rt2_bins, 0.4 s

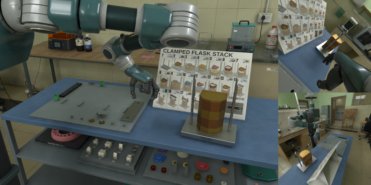R 359 -331 995, -1 -1 -100, 18 -98 1, 60, tips 15 10 124, 24 84 126, 6 84 125, -10 40 66, -22 39 59. Base. Camera -450 -585 1397, 86 29 -41, 31 -95 -2

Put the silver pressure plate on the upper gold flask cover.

0 125 159 72 129 127 97 95 128 128 128 128 128 128 128 128 128 128 128 128 128 128 128 128 128 128
